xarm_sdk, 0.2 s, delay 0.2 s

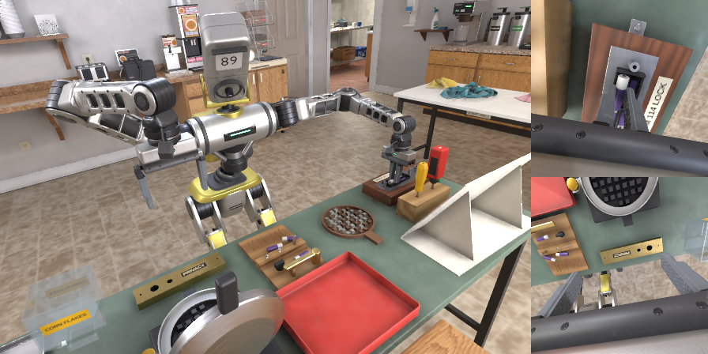R 384 -295 335, 0 0 -100, 0 -100 0, 110. L 343 505 72, 0 -7 -100, -100 -1 0, 13. Base. Camera 994 -418 671, -77 43 -47, 52 85 -8
right.set_servo_cartesian([384.3, -295.3, 335.1, 180.0, 0.0, -0.1])
right.set_gripper_position(850)
left.set_servo_cartesian([343.0, 505.3, 72.4, -179.8, -3.8, -89.7])
left.set_gripper_position(101)
base.move(0.0, 0.0, 0.0)

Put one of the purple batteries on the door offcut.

right.set_servo_cartesian([384.3, -295.4, 335.1, 180.0, 0.0, -0.1])
left.set_servo_cartesian([342.9, 504.5, 68.4, -179.4, 0.2, -89.7])
left.set_gripper_position(217)
